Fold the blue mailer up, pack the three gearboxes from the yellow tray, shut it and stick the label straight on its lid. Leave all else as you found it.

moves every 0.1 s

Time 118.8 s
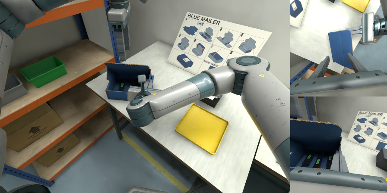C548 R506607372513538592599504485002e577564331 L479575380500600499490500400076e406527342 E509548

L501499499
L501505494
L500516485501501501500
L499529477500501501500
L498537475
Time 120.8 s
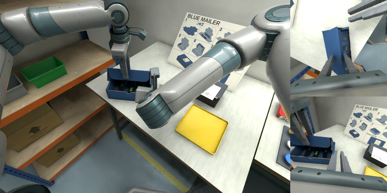C548 R516599356512555582599502484014e580529330 L479599375501599515489515402042e398539341 E509548

R542490481485493476503e518449483 L498532480522500497503
R537492483490490466500e494459489 L498529477500500499500
R535493485491488462503e484465491 L497523476478500502517
R536493485491488461500e480468492 L498520479464500504500
R536493485489488461500 L500519483461500504500
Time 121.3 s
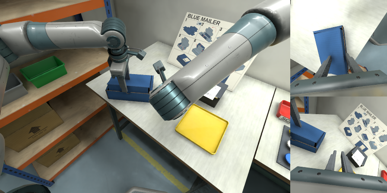C548 R532596350527561575592460500020e581511325 L478609368501599515489515402060e395544340 E509548

R536493485488489461500 L501513488472500503500
R535493484487490461505 L501502494
R535495484485490462500 L498479502
R536499484484491463503e480486496 L495462512499500500493
R536510485483492466500e481497501 L489457533503500500500
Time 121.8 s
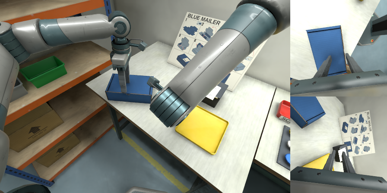C548 R546594344547554570557421523028e573502322 L477608366499600491489491401052e399544342 E509548

R537522490485493471500e485510507 L485466550506500499460
R538535505489496481500e500524511 L480478563507500499460
R536540518494498490500 L480485564507500499477
R527530518 L485490546506500500500
R515517510500500499503 L493494525
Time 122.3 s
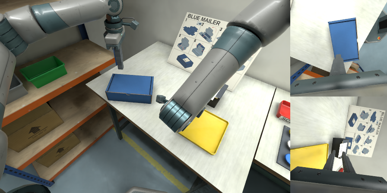C548 R560606346557550566533413538028e572509325 L470598388500600498489498401000e400539341 E509548

R506505502
hold
hold
hold
hold
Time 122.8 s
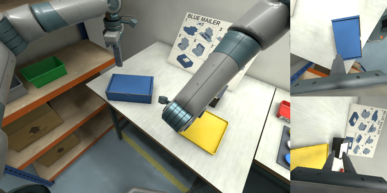C548 R561608347557549566532413537031e573510326 L470597391500600500489500401000e401539342 E509548

hold
hold
R508500506
R515500513500499500500
R521500519
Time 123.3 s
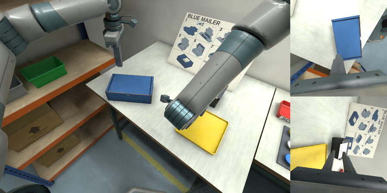C548 R564608349557550566532413538031e575510325 L470597391500600500489500401000e401539342 E509548

R522500521
R516499515
R509499508
R503497502
R501496500500500500469
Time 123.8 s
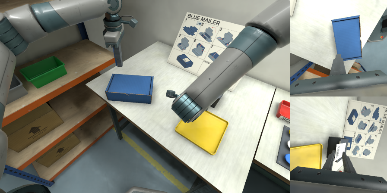C548 R569608354556550566532413538031e582509323 L470597391500600500489500401000e400539342 E509548

hold
hold
hold
R500498498
R501487499
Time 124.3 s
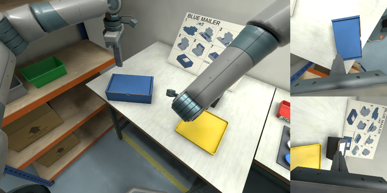C548 R569607355556549566532413538000e582508323 L470598391500600500489500401000e400539342 E509548

R501474499e506476487
R500463498e508466481
R498459496e507464479 L500498498
R498457496e508465478
R494459496e506466479
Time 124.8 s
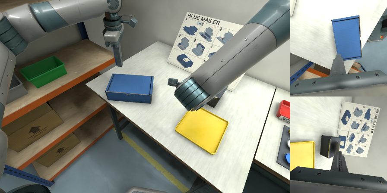C548 R568592354556550566532413538000e585496316 L470597391500600500489500401000e400539342 E509548

R477465499497495501500e497469481
R455473503494490502500
R437484511492484503500
R427493517490481503500
R424500522490479504500e481500504
